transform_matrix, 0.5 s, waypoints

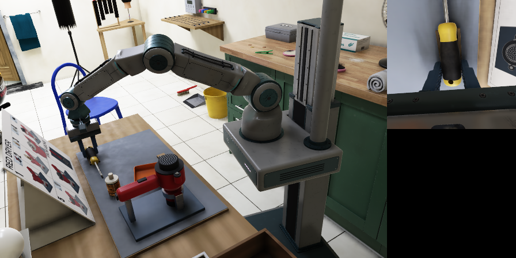R 696 -145 33, -1 0 -100, 97 24 -1, 33. Base. Camera 514 949 647, -18 -86 -48, -96 25 -9
matrix: -0.244 0.970 -0.007 0.696 0.970 0.244 -0.003 -0.145 -0.001 -0.007 -1.000 0.033; gripper: 0.033
base: 0.000 0.000 0.000

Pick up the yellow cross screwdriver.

matrix: -0.323 0.945 0.044 0.698 0.946 0.324 -0.015 -0.143 -0.028 0.037 -0.999 0.099; gripper: 0.023
